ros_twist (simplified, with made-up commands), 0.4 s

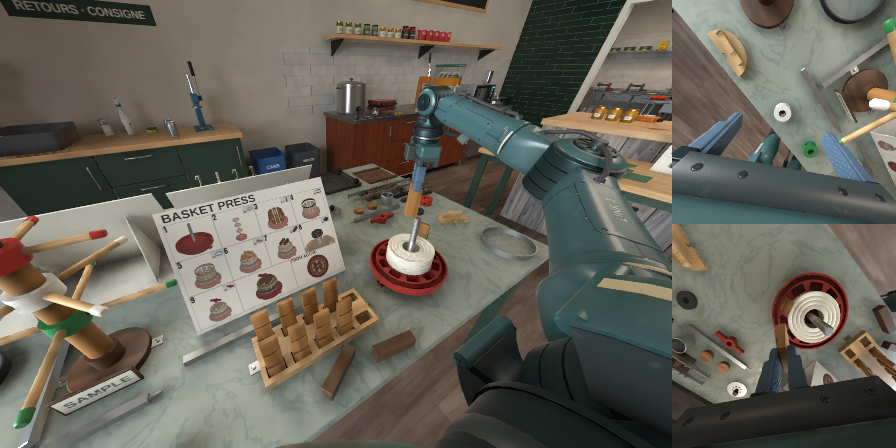R 491 -535 262, 0 -1 -100, -83 55 0, 11. L 340 399 254, 0 0 -100, 68 -74 0, 110. Base. Camera 106 -45 529, 71 -42 -57, -51 -86 0

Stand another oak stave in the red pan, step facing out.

right_twist: {linear: {x: -0.001, y: -0.005, z: -0.198}, angular: {x: 0.00, y: 0.01, z: -0.07}}
right_gripper: {position: 0.000}
left_twist: {linear: {x: 0.000, y: 0.000, z: 0.000}, angular: {x: 0.00, y: 0.00, z: 0.00}}
left_gripper: {position: 0.110}
cmd_vel: {linear: {x: 0.000, y: 0.000}, angular: {z: 0.000}}
